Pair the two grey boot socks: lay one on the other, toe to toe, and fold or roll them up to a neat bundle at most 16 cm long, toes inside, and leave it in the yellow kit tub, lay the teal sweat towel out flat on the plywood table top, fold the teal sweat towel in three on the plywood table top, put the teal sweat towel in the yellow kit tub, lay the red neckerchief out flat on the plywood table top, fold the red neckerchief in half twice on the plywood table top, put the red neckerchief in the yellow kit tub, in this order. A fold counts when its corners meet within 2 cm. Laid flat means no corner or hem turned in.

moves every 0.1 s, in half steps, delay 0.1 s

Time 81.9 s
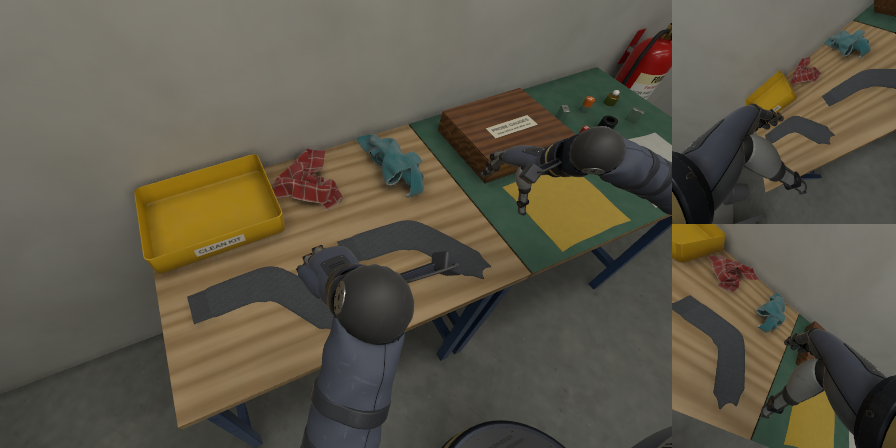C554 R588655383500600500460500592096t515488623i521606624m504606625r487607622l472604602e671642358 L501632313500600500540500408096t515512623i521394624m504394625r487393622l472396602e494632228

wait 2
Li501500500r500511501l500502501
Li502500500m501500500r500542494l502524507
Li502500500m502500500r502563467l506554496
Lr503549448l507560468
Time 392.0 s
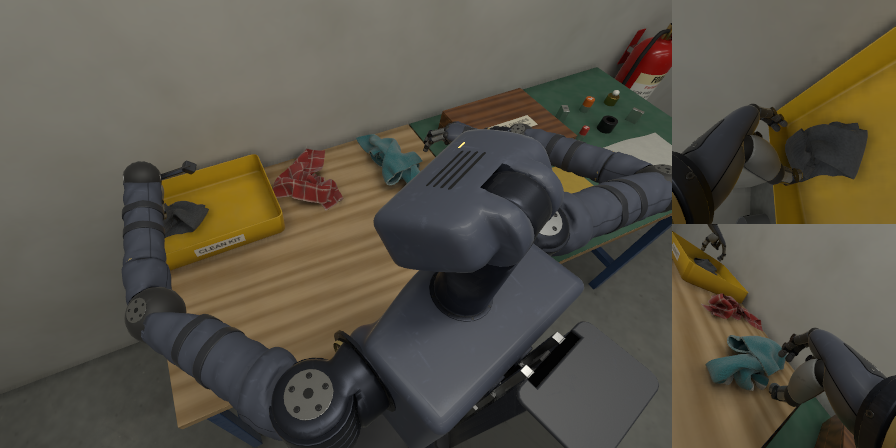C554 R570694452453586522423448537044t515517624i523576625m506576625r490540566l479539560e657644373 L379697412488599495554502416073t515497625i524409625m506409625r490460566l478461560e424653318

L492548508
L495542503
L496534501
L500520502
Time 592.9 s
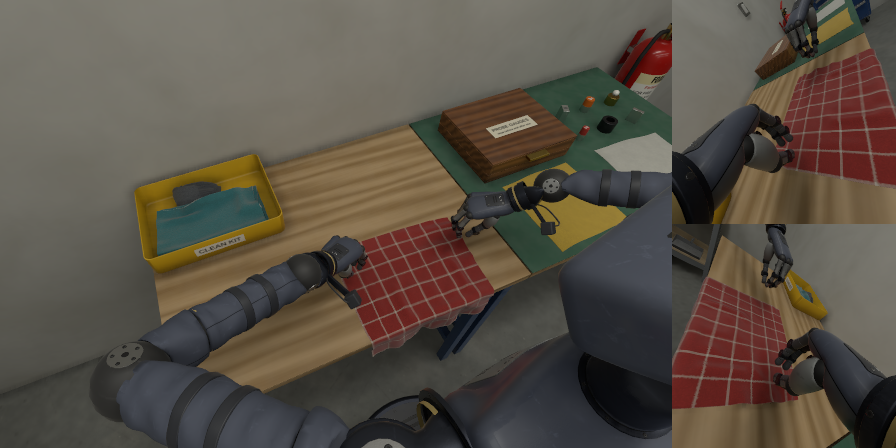C554 R578698387477597503404477515010t515534625i524559625m507560626r490540566l479539560e676625350 L508698362514597518445523419010t515466624i523441625m506441625r490460566l478461559e435633279

R495512528503532503500 L487512534504466499500
R495512528501528504500 L488512530504468501500
R494512525501528504500 L491512529504470501500
R494510525503528503500 L491512527504472499500
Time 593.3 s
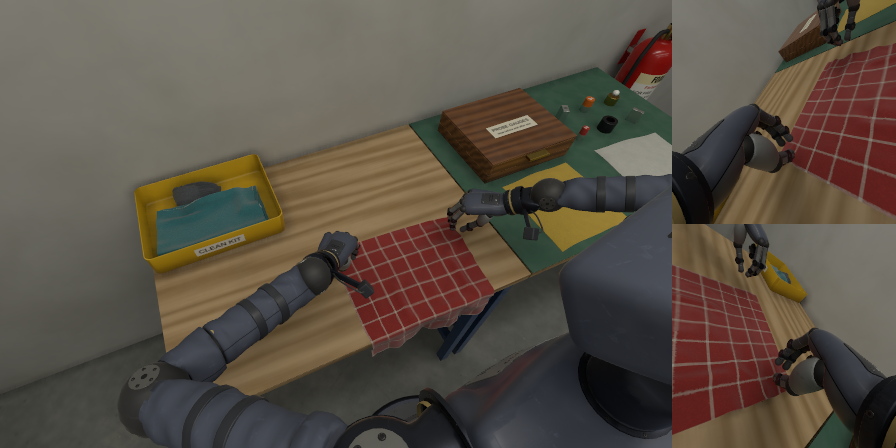C554 R577701394476597510410474536010t515534625i524559625m507560626r490540566l479539560e675626351 L505701369509597524467525409010t515466624i523441625m506441625r490460566l478461559e438644279

R493512527503532503500e500556484 L491512529504470499500
R494514532503534505500 L490514532506466500500
R495514534503536505500 L489514534506466500500
R494512533503534503500 L490514532504468499500
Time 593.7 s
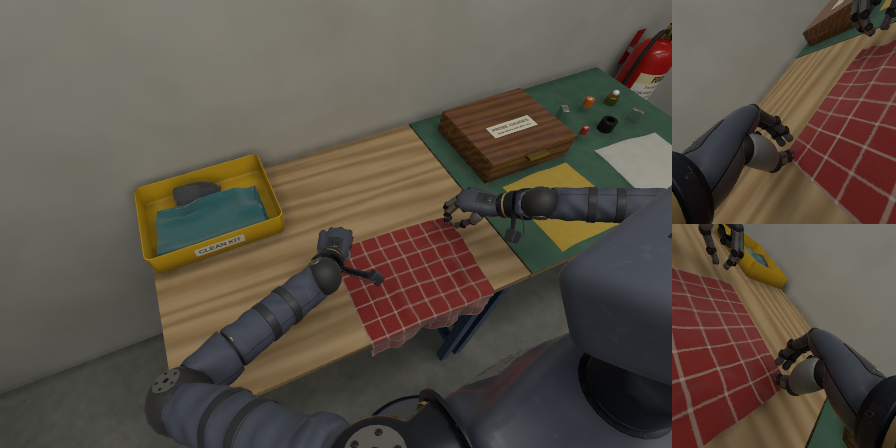C554 R575703400476596517422471555010t515534625i524559625m507560626r490540566l479539560e674638349 L502703376503596529489529405010t515466624i523441625m506441625r490460566l478461559e444654281

R496510526501528502500 L491510527502472500500
R498506518501520502500 L495508519502480500500e518516517
R499502510502512500500 L498504510502490500500
hold
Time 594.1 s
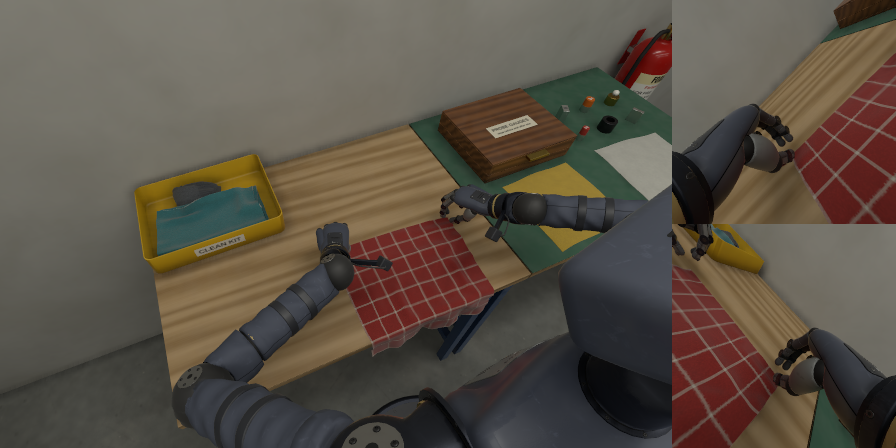C554 R575705405478595522434469568010t515534625i524559625m507560626r490540566l479539560e672644348 L500705382499595531506531405010t515466624i523441625m506441625r490460566l478461559e448658284

hold
hold
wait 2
R499502498
hold
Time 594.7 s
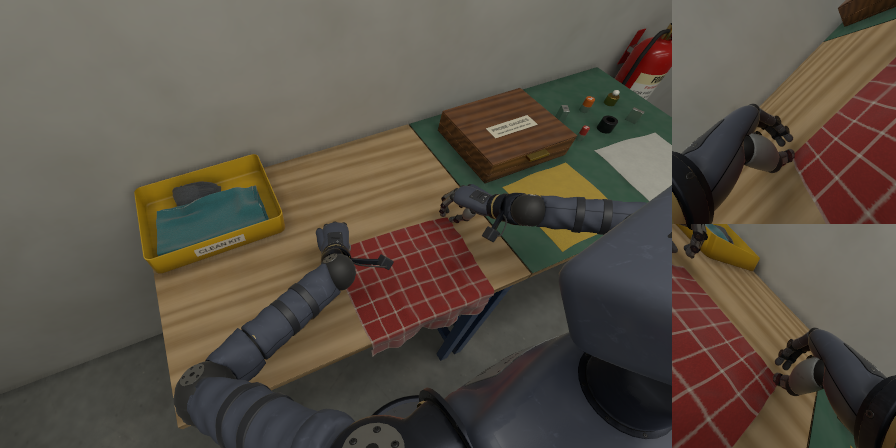C554 R575705405479595522434469569010t515534625i524559625m507560626r490540566l479539560e672644348 L500705382498595531506531405010t515466624i523441625m506441625r490460566l478461559e448658284

hold
hold
R500506500 L500506500
R500514500 L500514502
R500524502 L500524502
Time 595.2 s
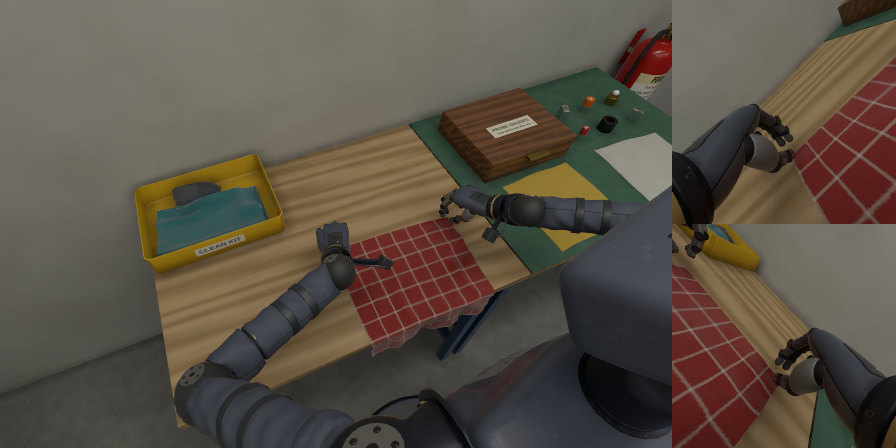C554 R574706405479595522434469569010t515534625i524559625m507560626r490540566l479539560e672645347 L500706382498595531506531405010t515466624i523441625m506441625r490460566l478461559e448659284

R500532502 L500532502
R499536504 L498536501
R497534505 L497534503
R497526512 L495526511
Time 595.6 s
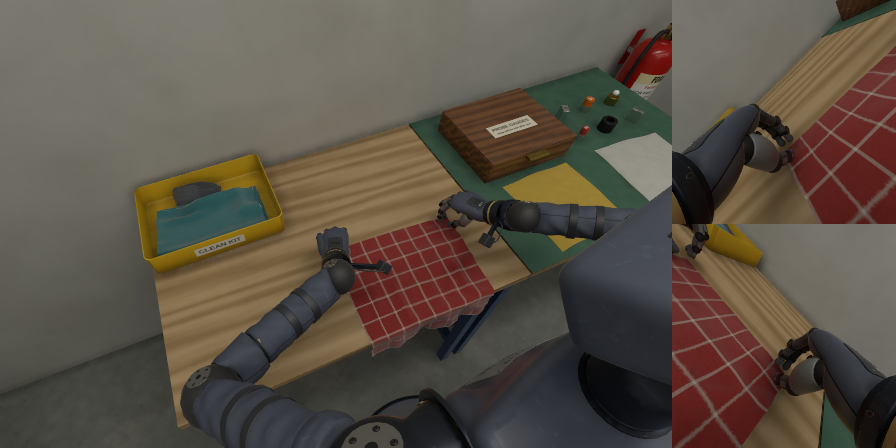C554 R574713406479595522434469569010t515534625i524559625m507560626r490540566l479539560e670649347 L500713382498595531506531405010t515466624i523441625m506441625r490460566l478461559e450662283

R495516519 L496516517
R492512531 L492512525
R489510543t499497500 L487512534
R488510548t499496500 L484510539
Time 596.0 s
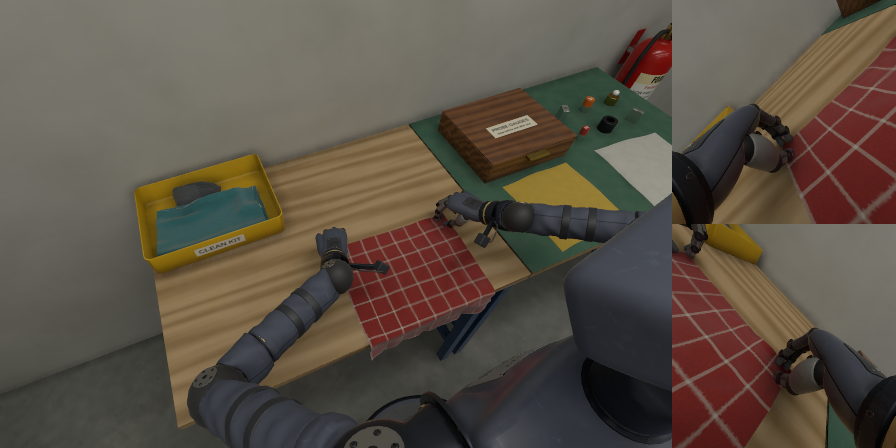C554 R573715410478595523434468569007t516537624i524559625m507560626r490540566l479539560e666651350 L499715386498595531506531405008t515464624i523441625m506441625r490460566l478461559e452662286

R487510550t498495501 L484510537e508492525
R488508548t498494501 L484510537e508490525
R490508547 L484510537t499503501
R490508549t498494501 L486510538t499504501
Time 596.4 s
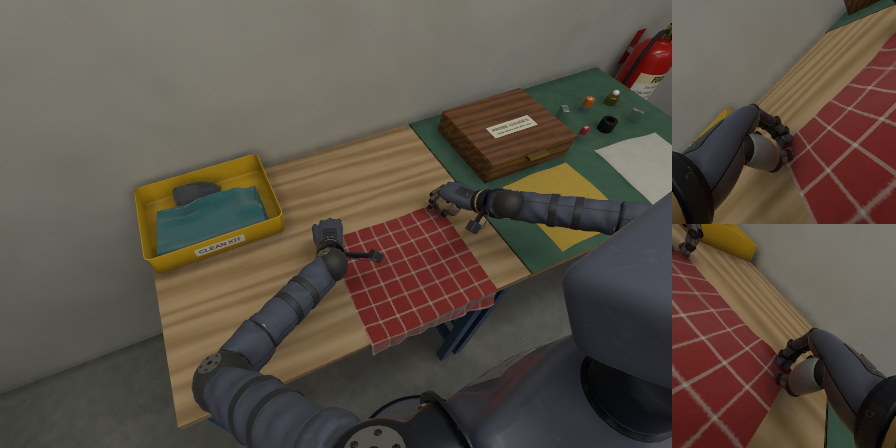C554 R570715419478595523434469569008t516536623i524559625m507560626r490540566l479539560e661650355 L496715393499595531506531405008t516464624i523441625m506441625r490460566l478461559e454660291

R488510548t498494502 L486510538
R488510548t499499501i500499500m500497499r500500499 L484510537t499504501
R488512548t500505499i499497499m500495498r500500497l500500498 L484510537t499504501
R488512548l501500497 L484510537
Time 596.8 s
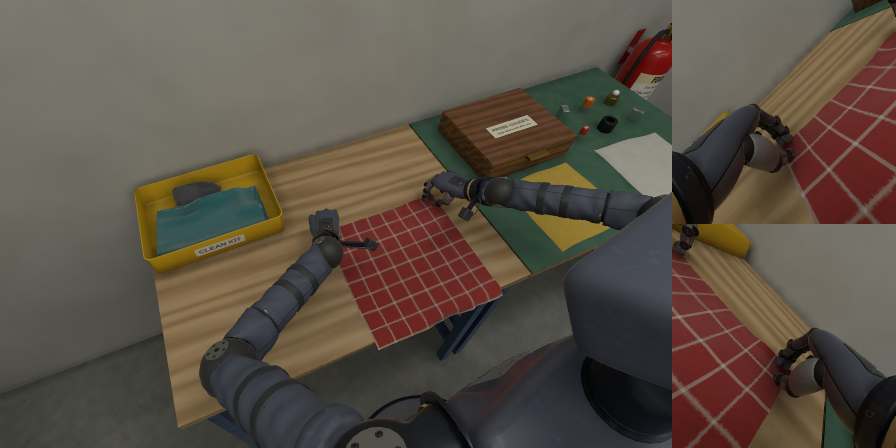C554 R567715429478595522434469569007t516536624i524559625m507558625r490540566l479539560e654648361 L494715401499595531506531405009t516465624i523441625m506441625r490460566l478461559e456659296

R488508548t499496501i500501500m500502500r500500501l501500500 L484510537t498504501
R488504547t499492502i501502501m500504501l500500502 L485510535t498504501
R489502545t498491503l500500502e466476528 L485508533
R491492537t498492503 L487496528
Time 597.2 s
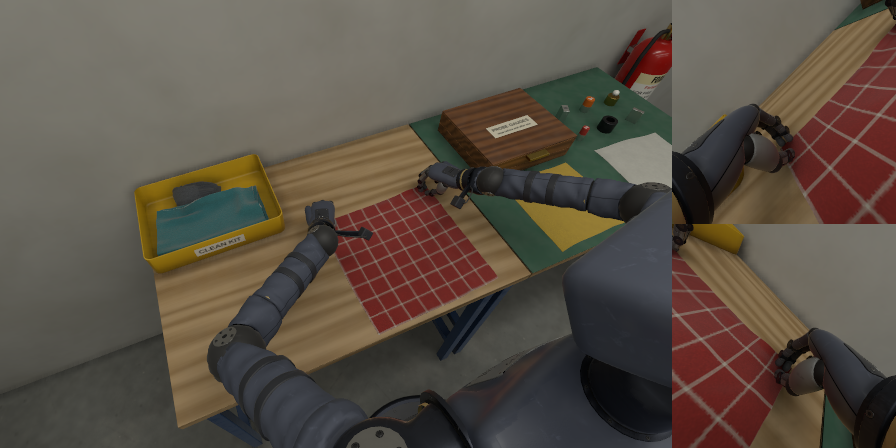C554 R564715438478595522434469569006t516537623i524559625m507559625r490540566l479539559e647645367 L492715408499595531506531405010t515466624i523441625m506441625r490460566l478461559e459657301

R495480528t498488502i500505500m500505500 L491482520t498508501i500495500m500496500
R504458507499502498500t499480500i500513500m500513500 L497458503498498500500t499517500i500487500m500487500e484472504
R514436485497504497500t500480499i500519500m500518500 L505436479496496499500t500519499i500483500m500483500e470466495
R530436456495506497500t501484499i500519500m500519500 L511436447494494500500t501516499i500480500m500482500e462470480
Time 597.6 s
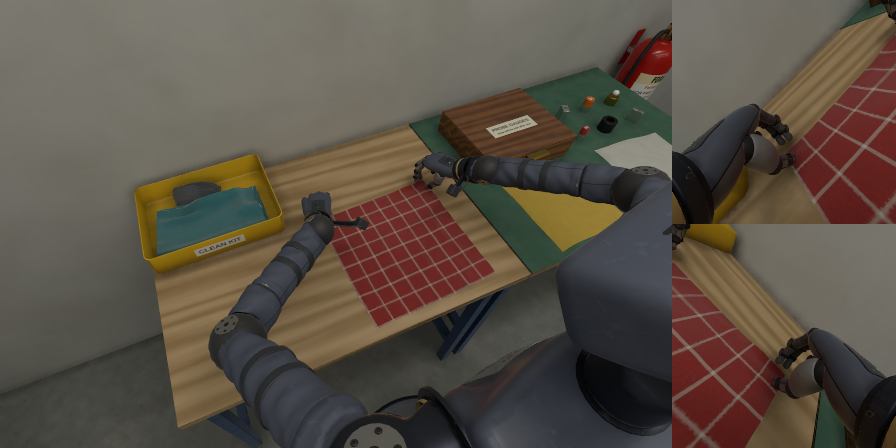C554 R564709442480596522435470570033t514520625i524568625m507568625r490540566l479539560e649638368 L490709411498596529507529405031t514478625i523432625m506432625r490460566l478461559e456652302

R543448437491508494500t501492499i500513500m500513500 L515448423488490499500m500487500
R552460426488512491500 L519460410484488498500
R555466423486512488500 L521466402482488498500
R558468420485512488500 L522468398482488498500e471484470
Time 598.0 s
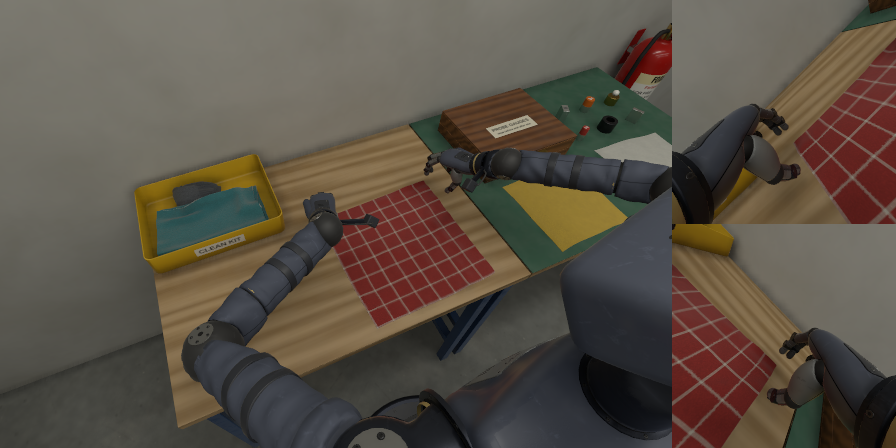C554 R574698428486598517439478576060t515509624i524584626m507584625r490540566l479539560e663633361 L494698394498598521514521403059t515490624i523416625m506417625r490460566l478461559e448649294

R558468418484512490500 L522468398482488498500e473482475
R555468421486512490500 L521470402482488498500e479484478
R551472428486512490500 L519474410482488498500
R539480446487508493500 L513478431486492498500
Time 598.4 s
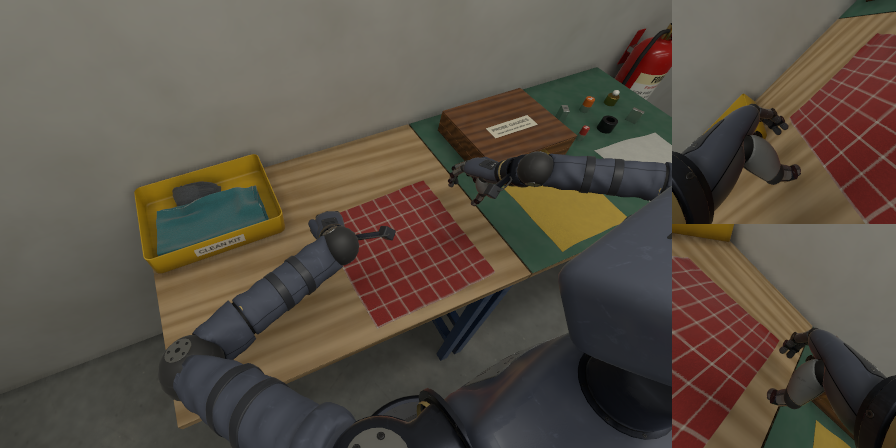C554 R586692411495600508445490583060t515509624i524584626m507584625r490540566l479539560e674626352 L498692372498600510523510403060t515491624i523416625m506416625r490460566l478461559e444646289

R526488463491506494500 L509488455490494498500
R511494482 L503494478
L500500494496500499500
R500500500
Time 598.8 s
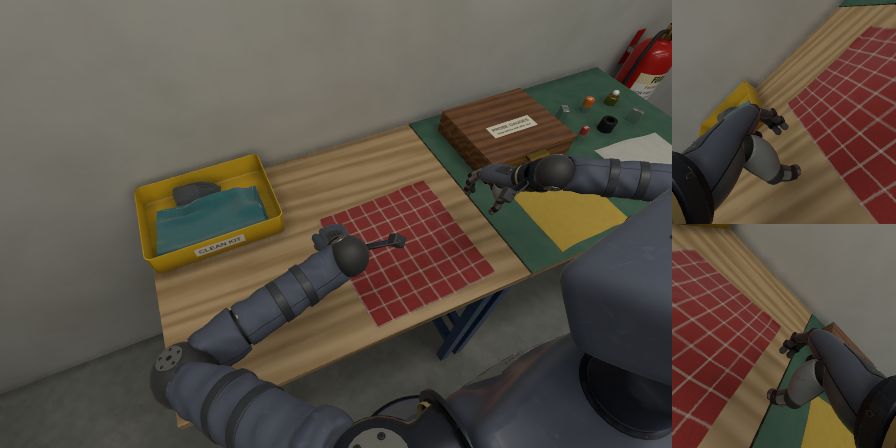C554 R591689405498600504448496585060t515509624i524584626m507584625r490540566l479539560e677624350 L500689363499600504527504404060t515491624i523416625m506416625r490460566l478461559e443645288

hold
hold
hold
R489506501500502500500 L508506508500498500500
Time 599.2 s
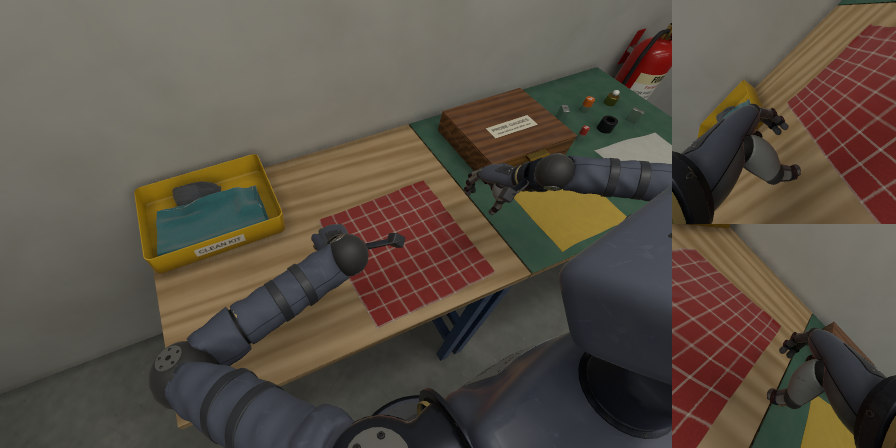C554 R591689405498600503448496585060t515509624i524584626m507584625r490540566l479539560e677624350 L500689364499600504527504404060t515491624i523416625m506416625r490460566l478461559e443645288

R477516502500504500500 L516514518500494500500
R460530504500508500500 L525530531500490500500
R449544506500510500500e454526542 L533542541500488500500
R447552507500512500500e448532542 L534552544500486500500
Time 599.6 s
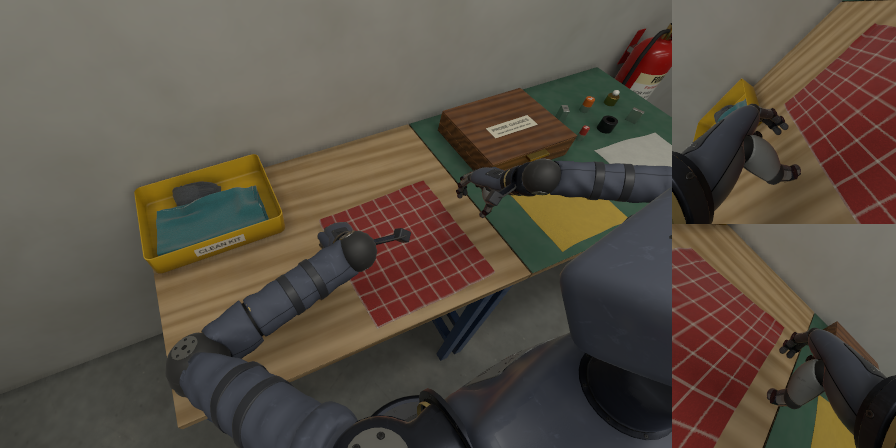C554 R584695405498600503452497588060t515509624i524584626m507584625r490540566l479539560e670628356 L505695370499600503533503406060t515491624i523416625m506416625r490460566l478461559e449650294

R451552506500512500500 L531552539500486500500
R465544501500510500500 L524544527500490500500
R477528500502506500500 L516528517502492500500
R490514499 L507514506
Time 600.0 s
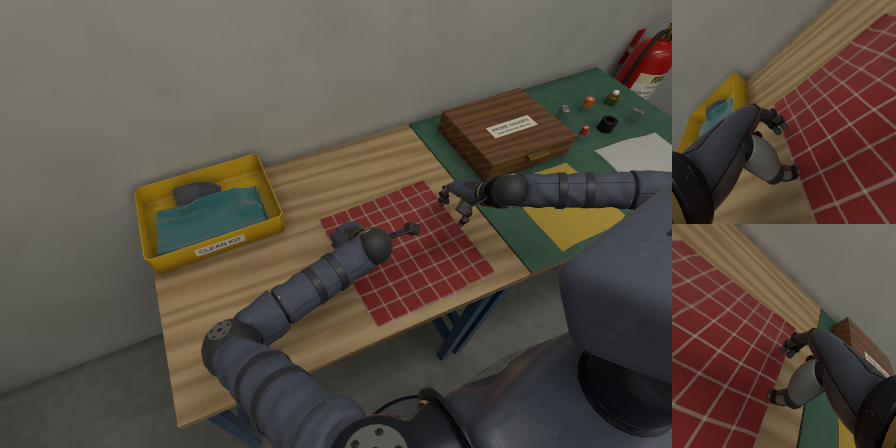C554 R576704406499600503459496591060t515509624i524584626m507584625r490540566l479539560e662635361 L510704376499600503541503409060t515491624i523416625m506416625r490460566l478461559e457655300

R496504499500502500500 L502504500
hold
hold
R500506500 L500506500e499496504
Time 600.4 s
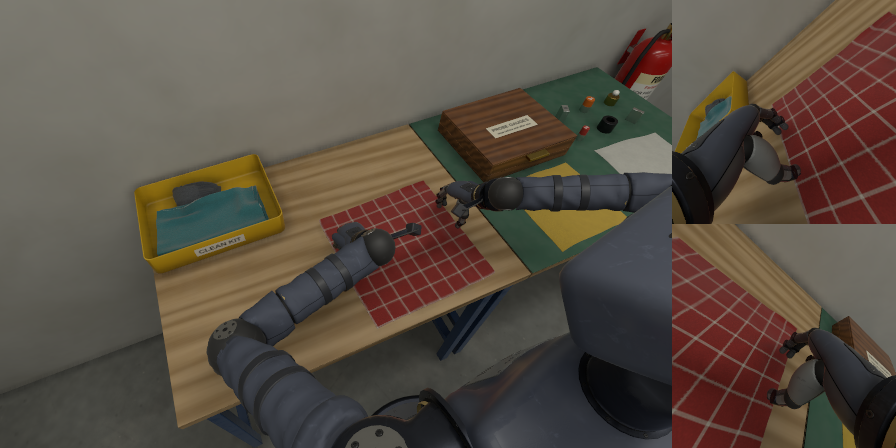C554 R575705406499600503459497591060t515509624i524584626m507584625r490540566l479539560e661636361 L510705376499600503541504409060t515491624i523416625m506416625r490460566l478461559e458656300

R500516498 L500516500
R500528498 L500528500
R500536500 L500536500
R502540500 L500540500
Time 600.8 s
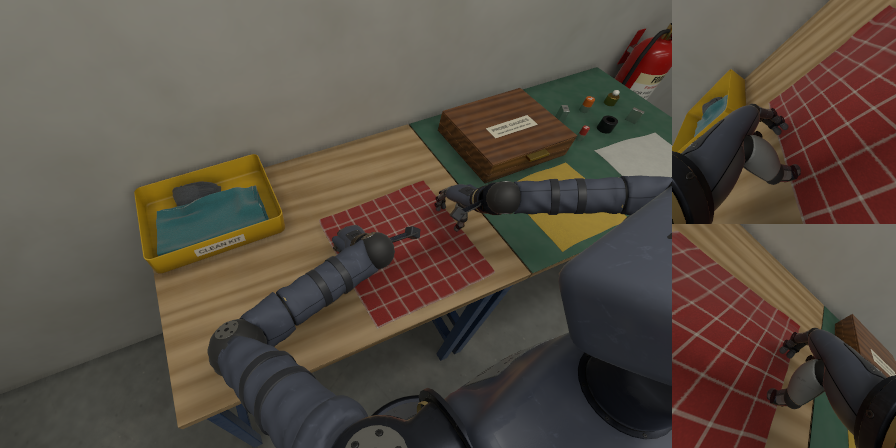C554 R575710406499600503459497591060t515509624i524584626m507584625r490540566l479539560e660638361 L510710377499600503541504409060t515491624i523416625m506416625r490460566l478461559e458657300

R500540500 L500540500
R500530500 L500530498
R500520500 L500520498
R502514499t500501500 L499514498
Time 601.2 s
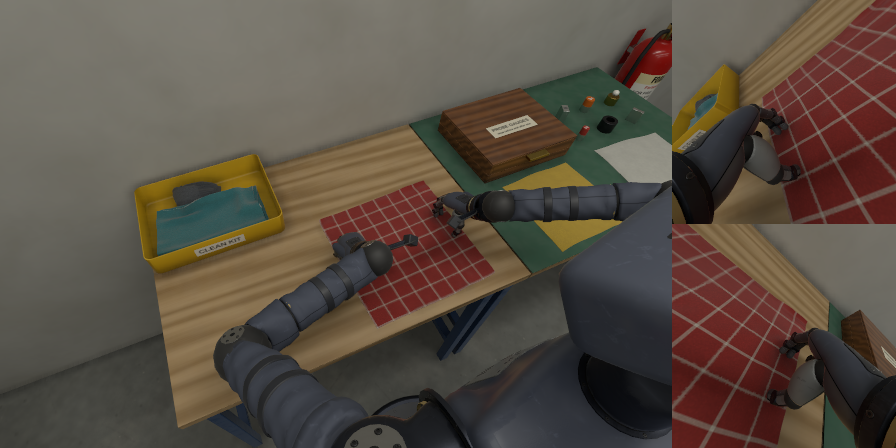C554 R575716406498600503459496591061t515508624i524584626m507584625r490540566l479539560e659641361 L511715377499600504541504409059t514490624i523416625m506416625r490460566l478461559e460660299

R502514500t500507501i500496500m500496501 L498514500t501494500i500504500m500504500
R499514504t500507501i500495500m500495501 L497514503t501494500i500505500m500505500
R500514506i500495500m500495500 L497514505500500502500i500505500m500505500
R500514508t501505500i500495500m500494500 L494512509i500505500m500505500
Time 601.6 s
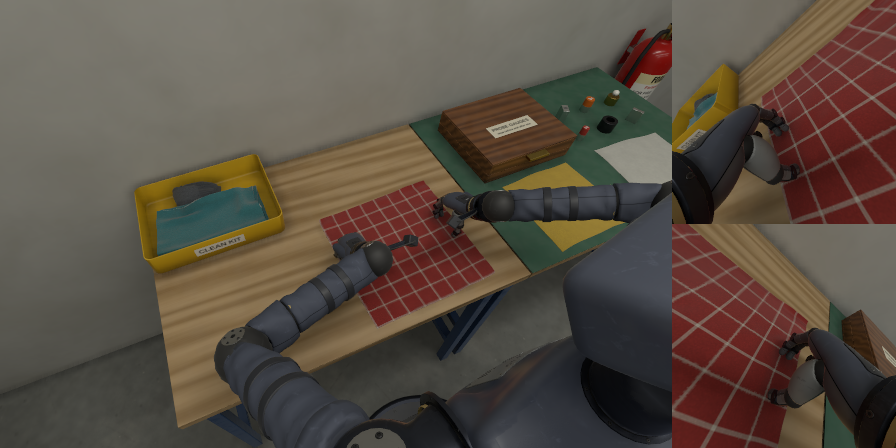C554 R575716406499600502459497591056t514509625i524580626m507580626r490540566l479539560e659641361 L511716376499600503541503409054t514490624i523420625m506421626r490460566l478461559e460660299

R499514510i500495500m500494500 L493512511i500505500m500505500
R497514512t501505500i500495500m500494500 L493512511i500505500m500505500
R497514512t501501500i500494500m500494500 L494512509t501499500i500505500m500505500
R499514512i500494500m500494500 L494512509i500505500m500505500
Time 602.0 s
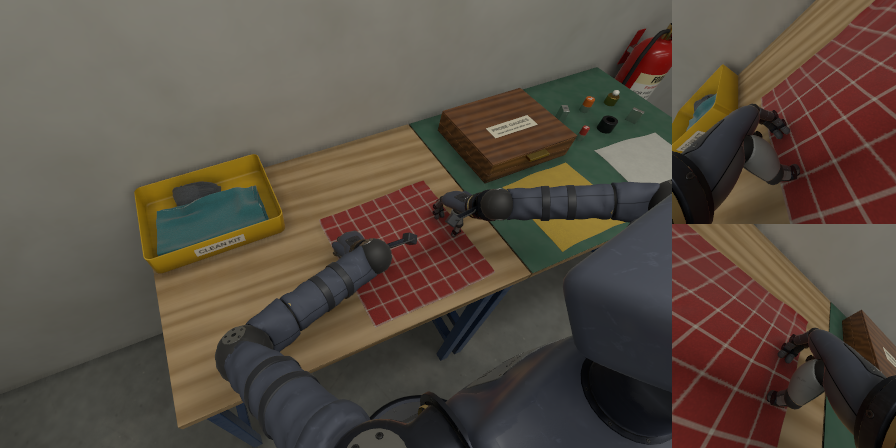C554 R574716407499600502459498591052t514505624i524573626m507572626r490540566l479539560e658641362 L510716378499600503541503409049t514491624i523427625m506427625r490460566l478461559e460660300

R499514512t501502500i500494500m500494500 L493512511i500505500m500505500
R499514510i500494500m500494500 L493512511i500505500m500505500
R500514508t501504501i500494500m500495500 L494512509t501496501i500505500m500505500
R500514508i500494500m500495500 L494512509i500505500m500505500
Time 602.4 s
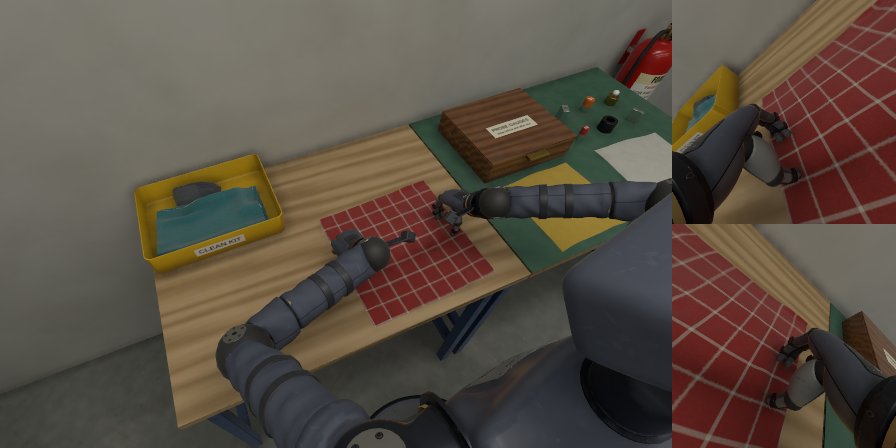C554 R574716409499600502459497591048t514502624i524566626m507565625r490540566l479539560e657641362 L509716379499600503541503409047t514495624i523433625m506434625r490460566l478461559e461659300

R499514510t501504501i500494500m500495500 L494512509t501496501i500505500m500505500e500496502
R499514510t501503501i500494500m500495500 L494512509t501496500i500505500m500505500
R498514510t501503500i500494500m500495500 L494512509t501497500i500505500m500505500
R498514508t501502500i500494500m500495500 L494512509i500505500m500505500
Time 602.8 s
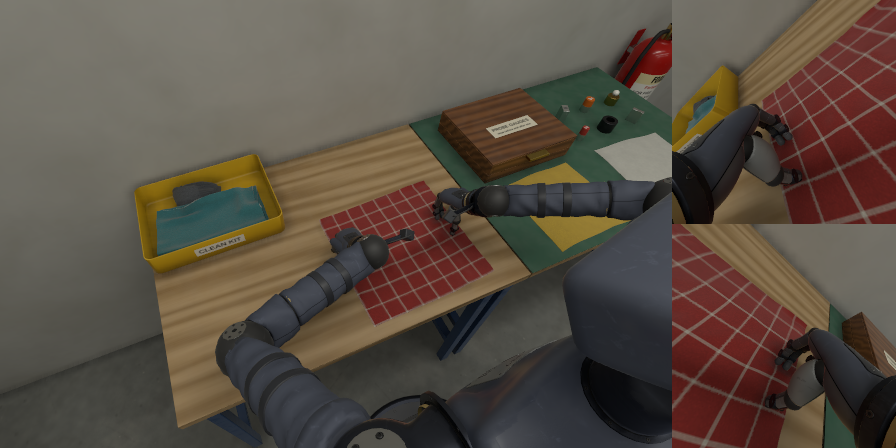C554 R573716410498600503459497591044t514499624i524558626m507558625r490540566l479539560e656641363 L509716380499600503541503409043t514497624i523439625m506440625r490460566l478461559e461658301

R498514508t501502500i500494500m500495500 L494512509i500505500m500505500
R498514508i500494500m500495500 L494514509i500505500m500505500
R499514506i500494499m500495500 L494514509i500505500m500505500
R499516506i500494499m500495500 L494514507i500505500m500505500
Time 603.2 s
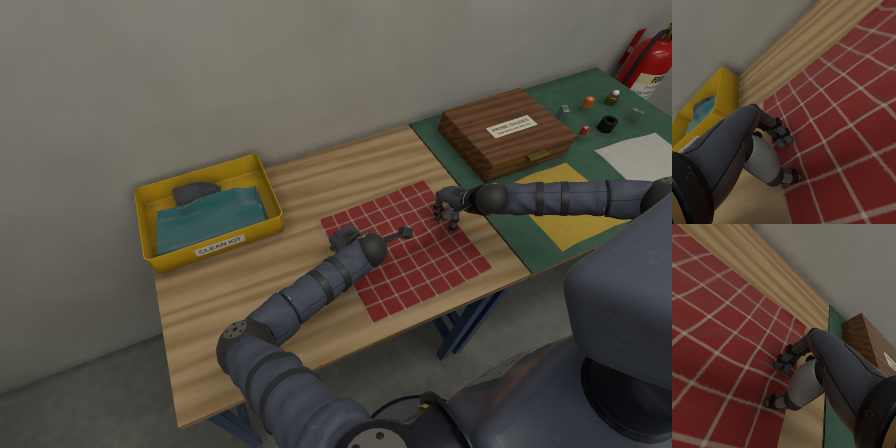C554 R572716411498600503459497591037t515499624i524551626m507552625r490540566l479539560e656642363 L508716382499600503541503409036t514498624i523446625m506446625r490460566l478461559e461658302

R498514508m500495500 L494514507i500505500m500505500
R500514508t501509501i499498499m500499499l500500499 L494514507i500505499m500505500
R500514508t501515501i498497499m499498498r500500497l500500498 L494514509t501493500i500501499m500501499
R499514510t501521500i498497498m499496497l501500497 L494514509t501486500i499503499m500502498r500500499l500500499
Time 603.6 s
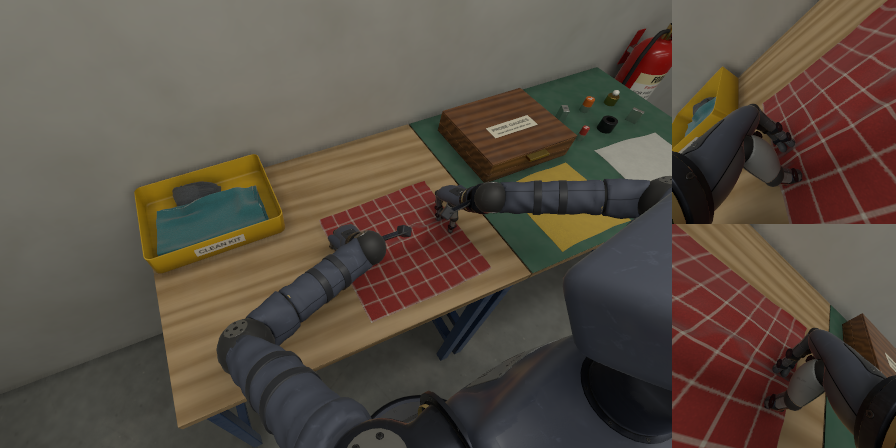C554 R572716412499600502459497591031t515500624i522544623m506547624r490540565l479539559e655642364 L508716383499600503541503409030t514497624i523452625m506452625r490460566l478461559e461658302

R497514512i499498499r500500497e495500503 L494514509t501481499i499504498m500504497r500500497l501500497
R497516512t501519499i500497499m500494499r500500497l501501497 L494514509t502478499i498507498m499507498
R498516510t501518499r500500497 L493514511t502480499i499506498m499507499r500500497l501499497
R500516508t501516499r500500497l500500498 Lt502483498r500500497
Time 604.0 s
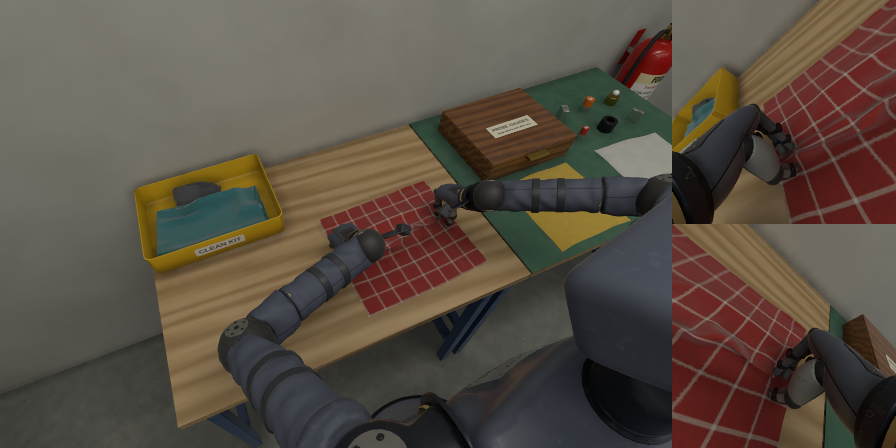C554 R571716414499600502459497591010t515515624i522541622m506541622r490540561l479540555e654641365 L507716384499600503541503409009t514482624i522458623m505458622r490460563l479460556e461658303

Rt501514499r500500497l500500498 L494514507t501487498m500502499r500500497l500500498
R500516506t501511498l500500498 Lt501489498r500500497l500500498
Rt501509498r500501498l500501498 Lr500500497l500500498
Rt501506499l500501498 Lt501491499l500499498
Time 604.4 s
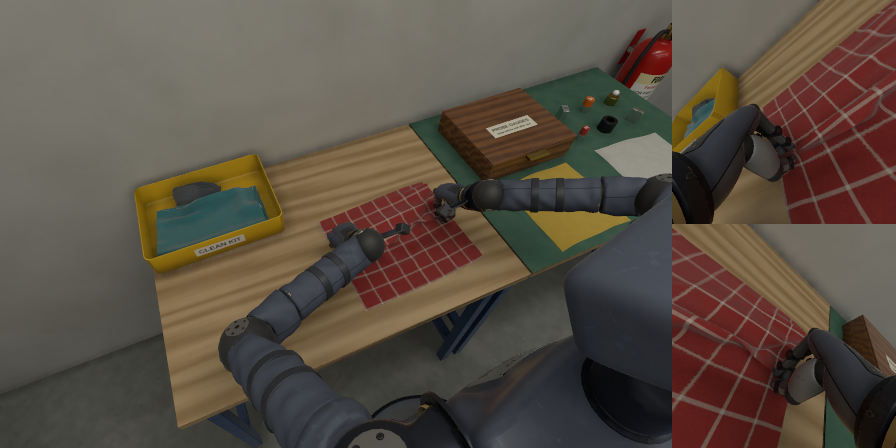C554 R571716414499600503459497591000t515527622i522540622m506540622r491540558l479540553e653641365 L507716385499600503541503409000t515475623i522459622m505460622r490460559l479460554e462658303

Rr499501498 Lr500499498l500499498
Rr499501499l500501499 Lt501490499l500499498
R501512504i500501500m500501500 Lr500499498
R501506504t500501501i502506502m501508502r500500502l500500501 Lr499499499
R500500506t500499501i503518504m501520503r500499506l501498506 Lt501491498r499499499
